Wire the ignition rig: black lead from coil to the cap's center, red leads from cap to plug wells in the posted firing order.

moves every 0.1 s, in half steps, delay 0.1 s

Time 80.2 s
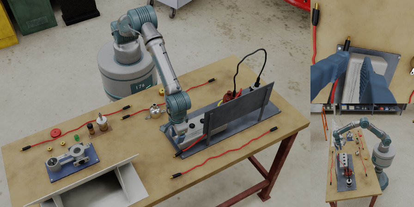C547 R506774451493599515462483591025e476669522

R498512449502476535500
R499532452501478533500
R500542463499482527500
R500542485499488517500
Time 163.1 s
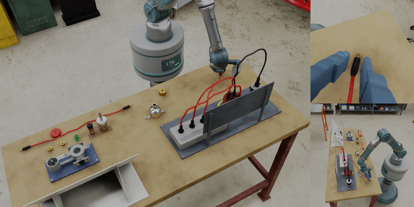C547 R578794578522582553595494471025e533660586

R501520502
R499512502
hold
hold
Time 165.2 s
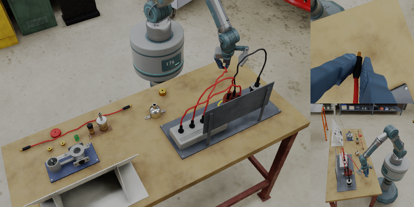C547 R578779567505596526598500481013e530648601

R502456441450494514500
R504458434449494511500
R506462427446496507500
R510466420447498503500
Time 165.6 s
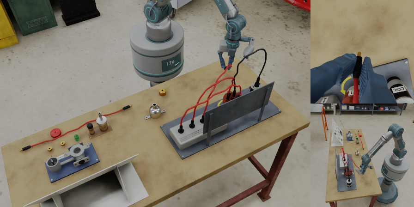C547 R579770555494599492599505485013e529643610

R517472414448496500500
R523484406449494496500
R528496402452494491500
R530506402463494488500
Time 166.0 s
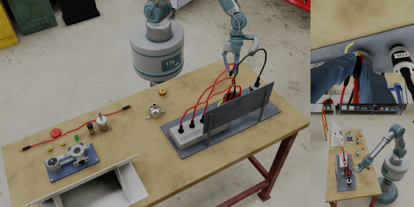C547 R582765537494590456599500487013e531643611

R529510406474496489500
R522512425486500494500
R513510451
R505504476498500499500
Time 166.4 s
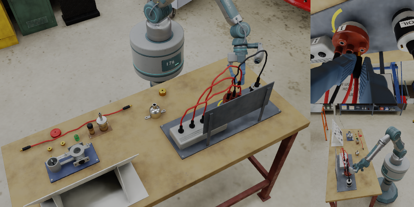C547 R589767518501580440599491490013e536649604

R500500492
hold
hold
hold
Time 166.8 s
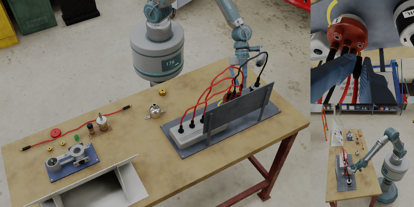C547 R590768515501579439599491490013e537651602

hold
R497506505
R498512507
R497514505
R499512502
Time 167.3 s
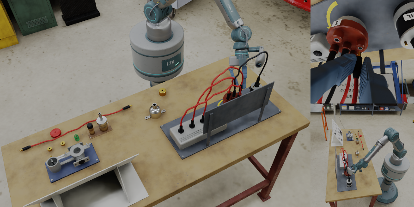C547 R590769515501579439599491490013e538651602

R498514501
R498514501
hold
R498506501
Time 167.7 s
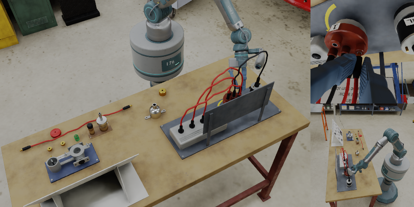C547 R590772516501579439599491490013e539653601

hold
hold
R498512501
R498524501
R498530501
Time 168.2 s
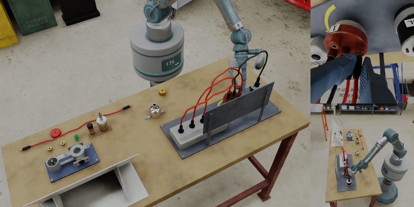C547 R590773516501579439599491490013e539653601

R499534498
R499528496
hold
R498518499
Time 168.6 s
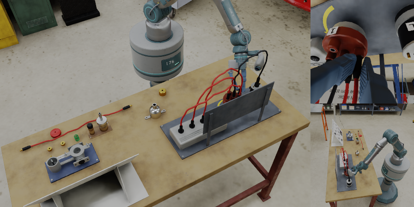C547 R590775516501578438599491490013e541655600

R498508499
R498506501
hold
hold
